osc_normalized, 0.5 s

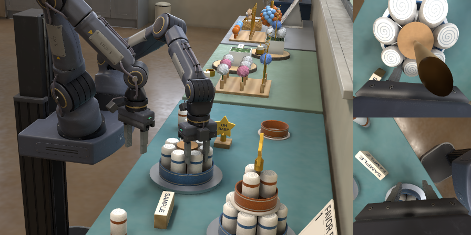R 289 -282 152, 0 0 -100, -86 50 0, 55. L 463 -207 98, 0 0 -100, 80 60 0, 49. Base. Camera 679 -1606 781, -19 91 -36, 98 21 3

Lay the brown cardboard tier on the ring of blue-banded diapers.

[0.000, 0.000, 0.000, 0.000, 0.000, 0.000, 0.01, 0.000, 0.008, 0.139, 0.000, 0.000, 0.000, 0.06, 0.000, 0.000, 0.000]
